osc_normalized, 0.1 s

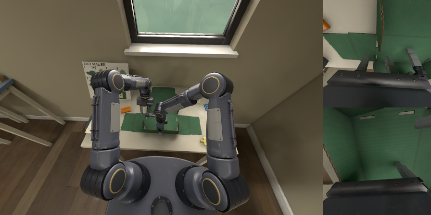R 404 32 14, 2 0 -100, 100 -1 2, 110. L 477 149 67, -47 1 -88, -4 -100 0, 46. Base. Head 3 54. Camera 45 5 750, 59 4 -81, 6 -100 0

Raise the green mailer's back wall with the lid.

[0.000, 0.000, 0.000, 0.000, 0.000, 0.000, -1.00, 0.125, -0.008, -0.017, 0.001, -0.027, 0.000, 0.16, 0.000, 0.000, 0.000, 0.000, 0.000]
